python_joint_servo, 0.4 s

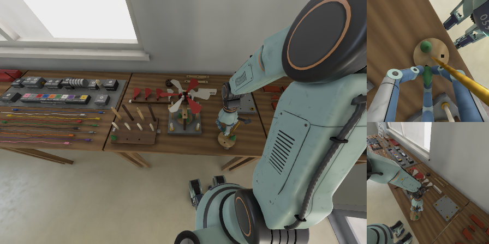R joints 7 18 124 -8 43 -106, 308 -72 74, -24 -8 -97, -26 97 -2, 18, tips 0 -18 145, 14 8 146, -15 8 146. Torso joints 241. Base. Camera 41 200 673, 51 -7 -86, -15 -99 0
arm.servo_j([0.130, 0.307, 2.163, -0.136, 0.744, -1.849])
arm.gripper.move(0.018)
arm.move_thumb(0.000, -0.018, 0.145)
arm.move_index(0.014, 0.008, 0.146)
arm.move_middle(-0.015, 0.008, 0.146)
torso.move(0.241)
base.move(0.000, 0.000, 0.000)

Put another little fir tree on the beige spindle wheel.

arm.servo_j([0.133, 0.317, 2.159, -0.128, 0.740, -1.832])
arm.gripper.move(0.003)
arm.move_thumb(0.000, -0.015, 0.144)
arm.move_index(0.010, 0.006, 0.145)
arm.move_middle(-0.011, 0.006, 0.144)
